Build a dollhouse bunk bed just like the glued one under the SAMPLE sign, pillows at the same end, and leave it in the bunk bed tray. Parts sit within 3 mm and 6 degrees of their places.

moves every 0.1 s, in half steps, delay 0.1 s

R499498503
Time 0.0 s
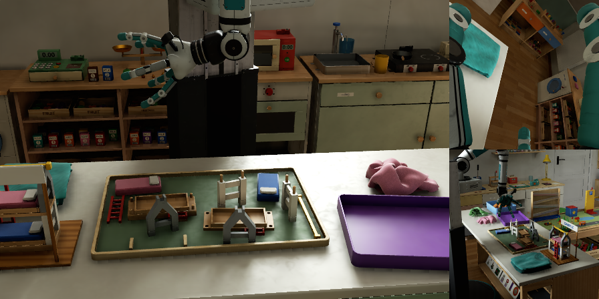C526 R445594560405529510514511598158t500410647i585472647m553573647r447573647l415472647e505474556

B496502500
B485506500
B471511499
B459516499
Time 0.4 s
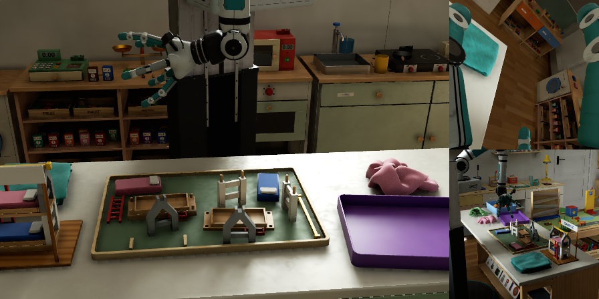C526 R445594566405529511514511598158t500410647i585472647m553573647r447573647l415472647e504474563

B450519499
B446521499
B446521499
B451519499
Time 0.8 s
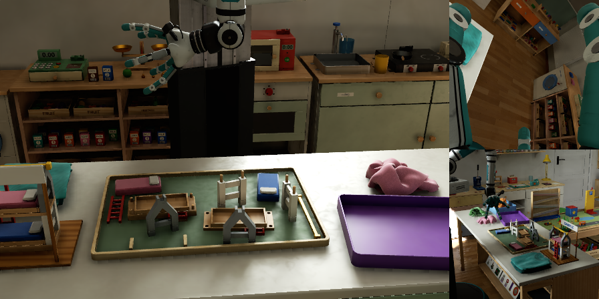C526 R443594591405529511514511598158t500410647i585472647m553573647r447573647l415472647e503474586

B459516499
B471511500
B486506500
hold
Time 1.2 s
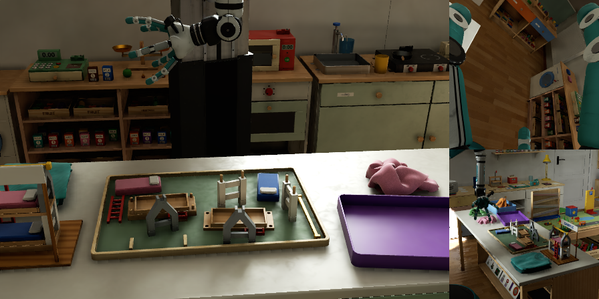C526 R443593606405529510514512598158t500410647i585472647m553573647r447573647l415472647e502474600

hold
hold
hold
hold
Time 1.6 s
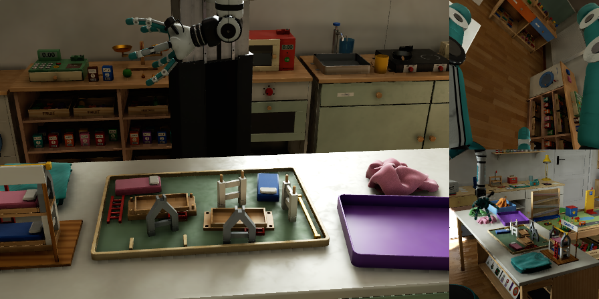C526 R443594604405529511515511598158t500410647i585472647m553573647r447573647l415472647e502474600

hold
hold
R502502484487510499500t500501500i499500500l501500500
R506508466471522496500t500504500i496501500m498497500r502497500l504501500
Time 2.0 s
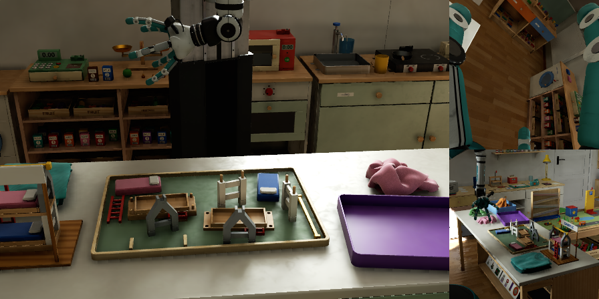C526 R443594604405530512517514597158t500410647i585472647m553573647r447573647l415472647e502474600

R509512445453536495500t500507500i493502500m496494500r504494500l507502500
R511514429441548493500t500509500i491503500m494492500r506492500l509503500
R513516422435554489500t500510500i491503500m494491500r506491500l509503500
R512516420435556489500t500508500i490503500m494491500r506491500l510503500
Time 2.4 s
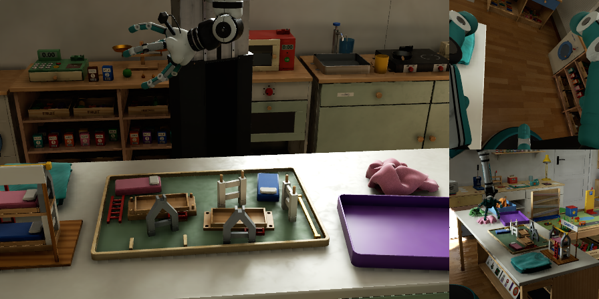C526 R446598590414543527548548574142t500421647i575475647m546564647r454564647l425475647e501473601

R512516420435556489500t500506500i490504500m494491500r506491500l510503500
R512516420437558488500t500505500i490504500m493491500r507491500l510504500
R512516420441558486500t500506500i490504500m493491500r507491500l510504500
R513516422443560486500t500507500i490503500m493491500r507491500l510504500
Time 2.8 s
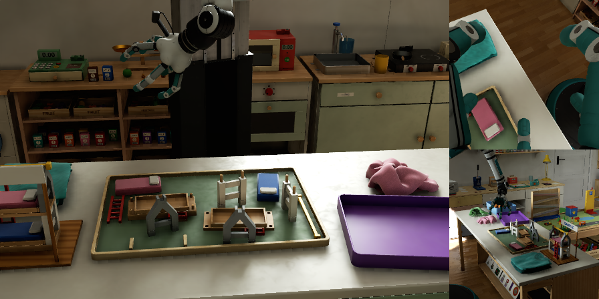C526 R450602573433565536574565520119t500429647i563480647m539553647r461553647l437480647e496473601

R513516422445560485500t500508500i496501500m498497500r502497500l504501500
R511516423449560485500t500508500i496501500m497497500r503497500l504501500
R512516425451560485500t500509500i497501500m498498500r502498500l503501500
R513518424453560484500t500504500i488504499m492490499r508490499l512504499
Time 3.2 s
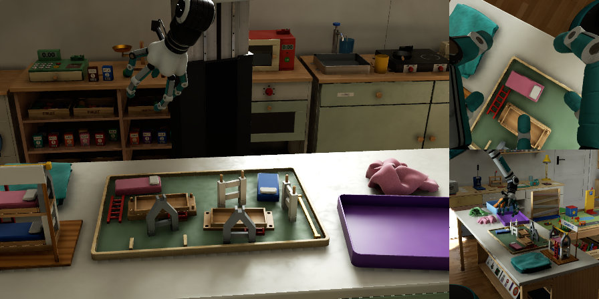C526 R453607555457584532576553462103t500439647i557482647m535548647r465548647l443482647e491476600

R513518424457560482500t500497500i499500500m500499500r500499500l501500500
R513518424459560482500t500499500i501500500m501501500r499501500l499500500
R512518425460562481500i502499500m502502500r498502500l498499500
R512518427465560481500t500504500i501500500m501501500r499501500l499500500
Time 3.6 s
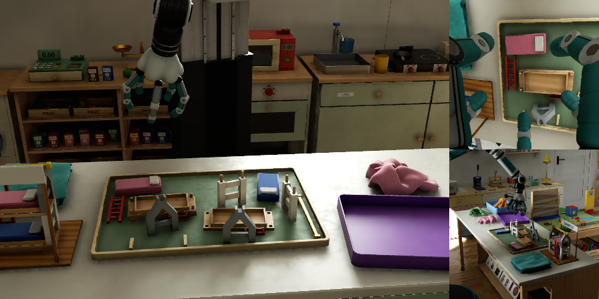C526 R457611538481596519553526419100t500439647i554483647m533546647r467546647l446483647e485480598

R514518430469558480500
R513516435471554481500
R509512451477542485500
R506508470486526491500
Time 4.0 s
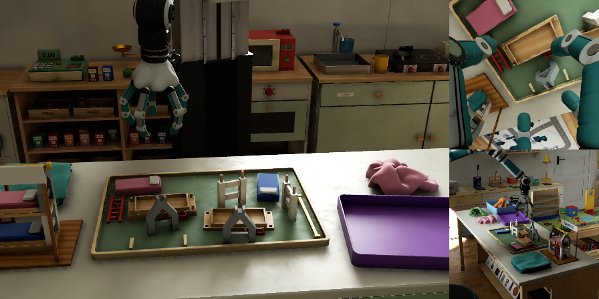C526 R460615523498600503519504402098t500442647i554483647m533546647r467546647l446483647e482486596

R504502488492512495500
hold
hold
hold
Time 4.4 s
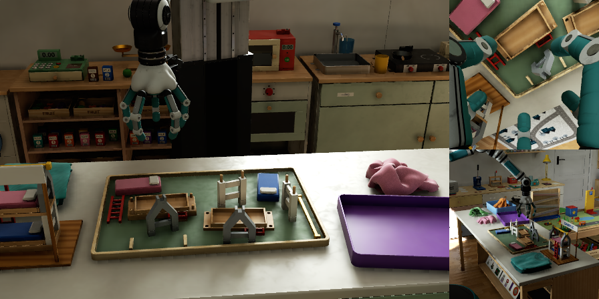C526 R460615521500600500513500401098t500442647i554483647m533546647r467546647l446483647e481486596

hold
hold
hold
R504496505
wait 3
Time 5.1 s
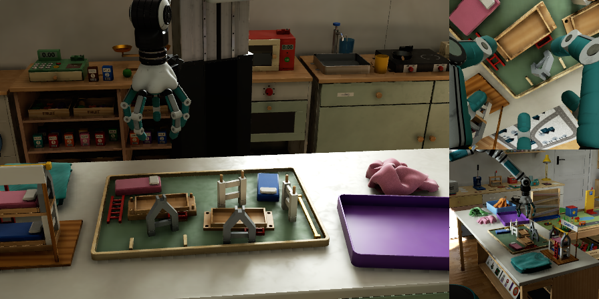C526 R461615522500600500513500401098t500442647i554483647m533546647r467546647l446483647e481486596

R499500503
R499510503e499514498
R501522502e499528498
R501534502e502540499
R501542502e500546500
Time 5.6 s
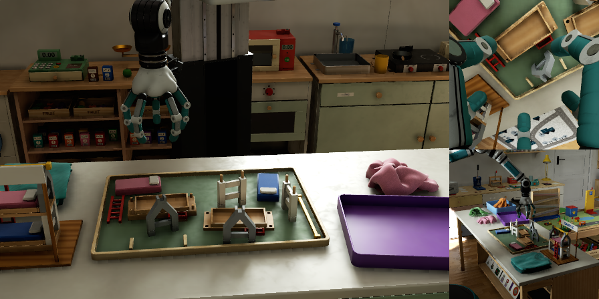C526 R461618522500600500514500401098t500442647i554483647m533546647r467546647l446483647e481489596

R501552504e499552496
R501550504e500550496
R501544502e501546497
R501540502e499544498
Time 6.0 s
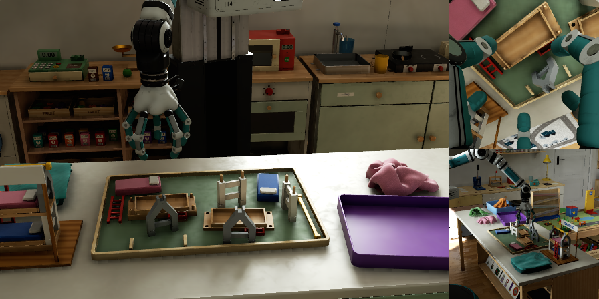C526 R461630522500600500513500401098t500442647i554483647m533546647r467546647l446483647e481501596

R501536504e500542500
R501540504e500544500
R501542502e500546500
R501542502e499546498
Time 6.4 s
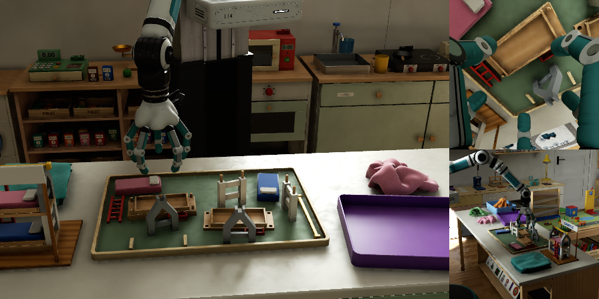C526 R461639522500600500514500401098t500442647i554483647m533546647r467546647l446483647e481510596

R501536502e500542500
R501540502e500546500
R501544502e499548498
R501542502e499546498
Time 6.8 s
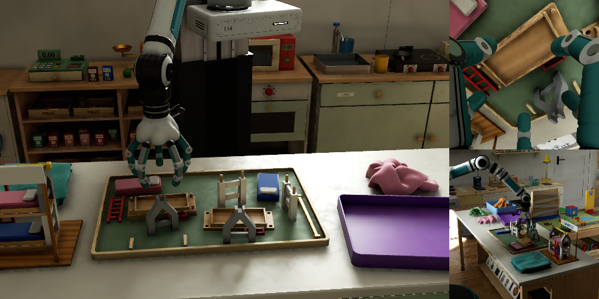C526 R461648521500600500514500401098t500442647i554483647m533546647r467546647l446483647e481520596

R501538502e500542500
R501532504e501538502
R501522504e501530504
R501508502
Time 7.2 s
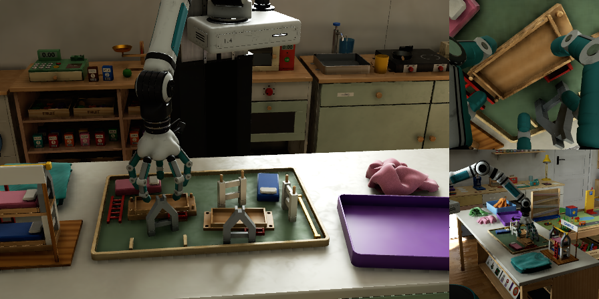C526 R461656522500600500514500401098t500442647i554483647m533546647r467546647l446483647e481526596

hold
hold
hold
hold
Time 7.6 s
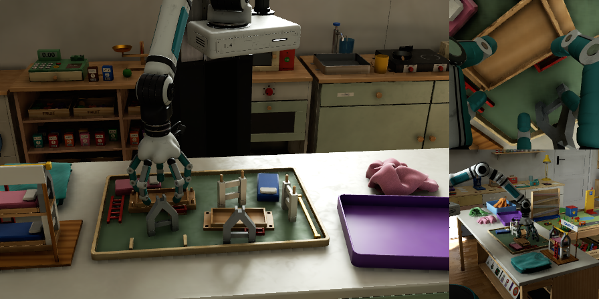C526 R461657522500600500514500401098t500442647i554483647m533546647r467546647l446483647e481528596

R498492522500502500500
R496488540500506500500
R498494539500506500500
R500506528
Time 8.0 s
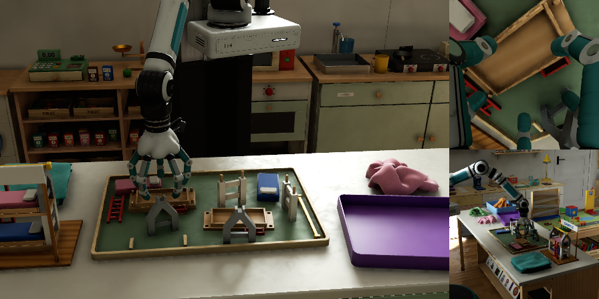C526 R460656527500600499511499401098t500442647i554483647m533546647r467546647l446483647e481523599

R499508515
hold
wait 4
R500500500
hold
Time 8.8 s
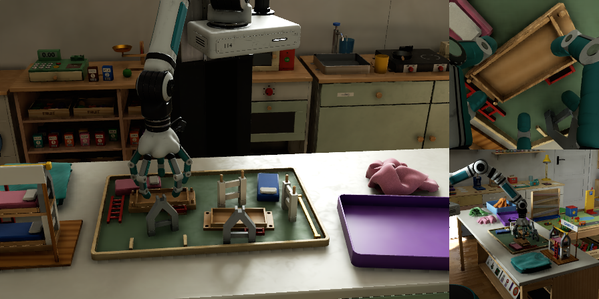C526 R460657529500600500510500401098t500442647i554483647m533546647r467546647l446483647e481523599

hold
hold
R501516504t500503500i497501500m498497500r502497500l503501500
R501534504500502500500t500507500i493502500m496494500r504494500l507502500
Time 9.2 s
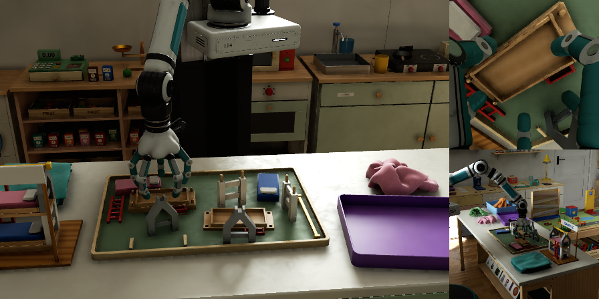C526 R460659529500600500510500401097t500443647i554483647m533546647r467546647l446483647e480524598

R501540502t500510500i490503500m494492500r506492500l510503500
R501532502t500511500i489503500m493491500r507491500l511503500
R499518503t500511500i489503500m493491500r507491500l511503500
Ri489504500m493490500r507490500l511504500
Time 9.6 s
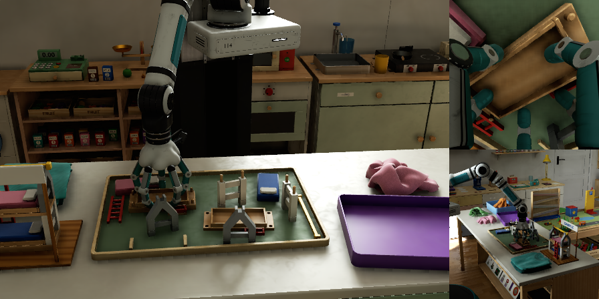C526 R460666529500600500510500400076t500453647i544486647m527537647r473537647l456486647e480529596

Rt500504499i497501499m498497499r502497499l503501499
R501500502t500509497i493502497m495492497r505492497l507502497
Rt500515495i488504495m491487494r509486494l512504495
Rt500516495i487504495m490485494r509484494l513504495
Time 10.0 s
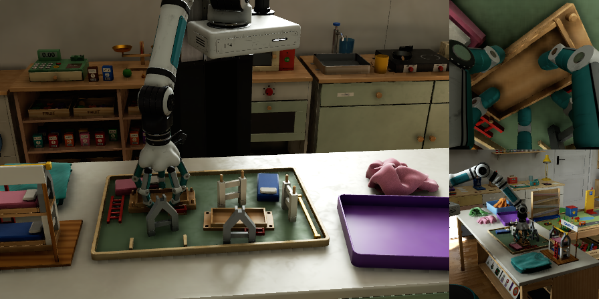C526 R460666529500600500509500400070t500454647i533489644m524534646r476534646l467489644e480529596

Rm492486495
Ri497501499m494486496r507486495l504501499
Rr506486495l501500500
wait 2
R501494502m496486496r505486496
R501480502
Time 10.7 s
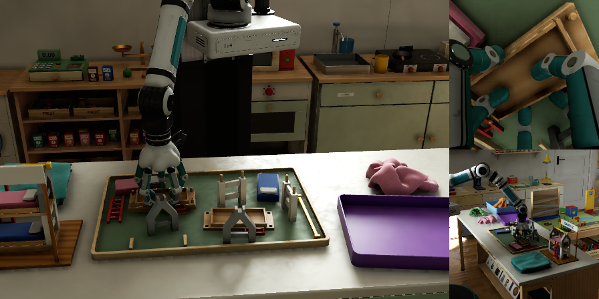C526 R460666529500600500509500400068t500454647i525492642m522533646r477533646l476492641e480529596

R504466505501498502500
R519460516501494502500m496487496r504486495
R538462530500488500500
R560472550500482500500m497486496r503485496
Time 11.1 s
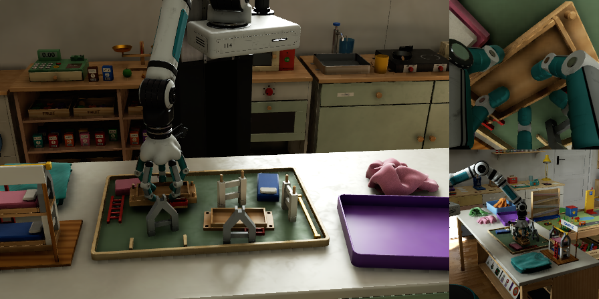C526 R462660531500600501512501401068t500453647i525492642m523532646r477532646l476492641e482522599

R578482562500476500500
R587488569500472500500
R582492569502474499500
R564508555502480499500m498487496r502486496
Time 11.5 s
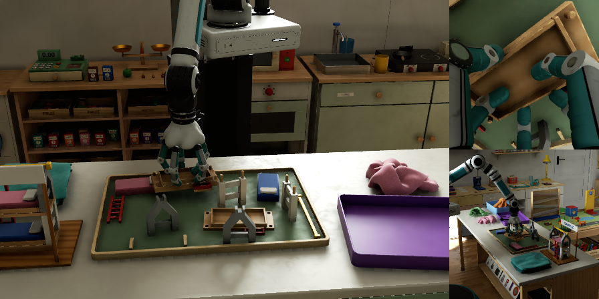C526 R479657544499600500530500405068t500452647i525492642m523532646r477532646l476492641e491511604

R542524535501486497500
R520530518
R507526506m499486496r501486496
R501516502500500500500
